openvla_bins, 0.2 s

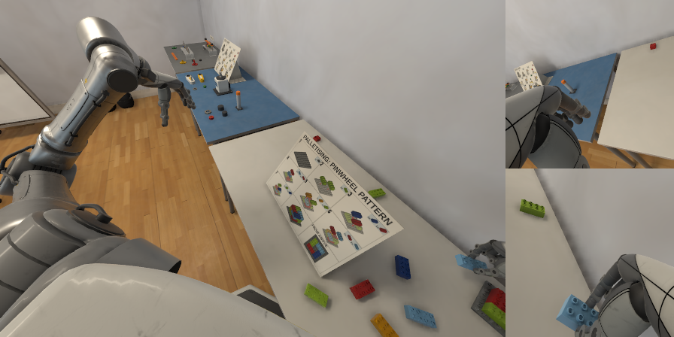R 687 292 528, 0 67 74, 42 -68 61, 13, tips 15 30 134, 17 71 135, 7 49 67, -11 47 60. L -241 -181 563, 0 67 74, -40 68 -61, 104, tips 9 10 133, 25 -112 135, 7 -113 135, -11 -113 131. Base. Camera 666, 0 -67 -75

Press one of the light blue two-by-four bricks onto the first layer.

143 142 115 128 147 150 0 128 128 128 128 128 128 128 128 128 128 128 128 128 128 128 128 128 128 255 128 128 128 128 128 128 128 128 128 128 128 128 128 128 128
